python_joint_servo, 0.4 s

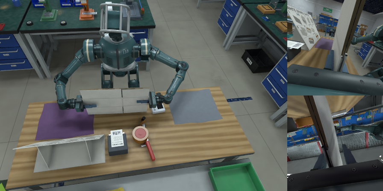R joints 35 48 -27 91 140 -72 -74, 468 -162 148, -1 100 -1, -100 -1 1, 41. L joints 74 61 -86 95 -3 56 -100, 467 134 153, 1 -100 -1, -100 -1 1, 9. Torso joints 277. Base. Camera 1208 51 1167, -61 10 -79, 9 99 5
right.servo_j([0.608, 0.833, -0.471, 1.597, 2.451, -1.252, -1.299])
right.gripper.move(0.041)
left.servo_j([1.283, 1.070, -1.492, 1.657, -0.058, 0.978, -1.748])
left.gripper.move(0.009)
torso.move(0.277)
base.move(0.000, 0.000, 0.000)

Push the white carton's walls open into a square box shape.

right.servo_j([0.609, 0.827, -0.476, 1.604, 2.444, -1.244, -1.295])
left.servo_j([1.284, 1.067, -1.492, 1.661, -0.058, 0.971, -1.746])
left.gripper.move(0.040)
